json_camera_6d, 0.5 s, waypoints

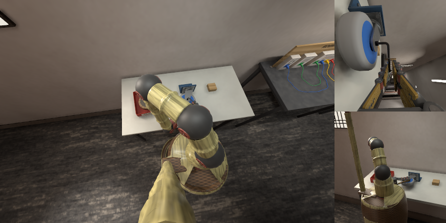R 212 -55 868, 74 -63 24, 0 -35 -94, 13. Camera 1731, 0 -36 -93
{"arm": {"position": [0.212, -0.055, 0.868], "rotation": [-0.671, -0.697, 0.255, 0.004, -0.347, -0.938], "gripper": 0.013}}

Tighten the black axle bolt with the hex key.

{"arm": {"position": [0.216, -0.055, 0.867], "rotation": [-0.671, -0.697, 0.255, 0.004, -0.347, -0.938], "gripper": 0.000}}
